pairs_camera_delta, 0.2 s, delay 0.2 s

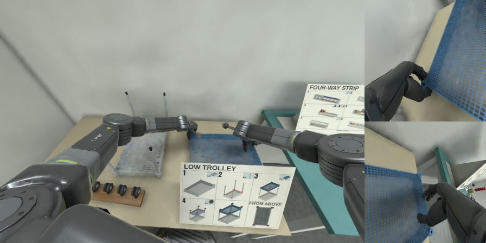R 375 141 737, 21 82 53, 73 -50 48, 44, tips 15 17 124, 24 77 125, 6 76 125, -10 40 66, -21 39 60. L 55 85 866, -10 63 77, -63 55 -54, 19, tips 16 -28 124, 24 -61 126, 6 -62 125, -10 -40 65, -21 -39 59. Base. Head 19 45. Camera 723, 0 -70 -71

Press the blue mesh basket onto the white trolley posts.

R: position x=+0 y=+0 z=+0 thumb thumb_x=+0 thumb_y=+0 thumb_z=+0 index index_x=+0 index_y=+0 index_z=+0 middle middle_x=+0 middle_y=+0 middle_z=+0 ring ring_x=+0 ring_y=+0 ring_z=+0 little little_x=+0 little_y=+0 little_z=+0 | L: position x=-15 y=-8 z=+7 rotation rx=-0.1 ry=-0.7 rz=-0.7 grip=-16 thumb thumb_x=+2 thumb_y=-21 thumb_z=-7 index index_x=-2 index_y=+12 index_z=-3 middle middle_x=-1 middle_y=+8 middle_z=-3 ring ring_x=+0 ring_y=+0 ring_z=-4 little little_x=+1 little_y=-1 little_z=-4 | base forward=+0 left=+0 turn_left=+0.0
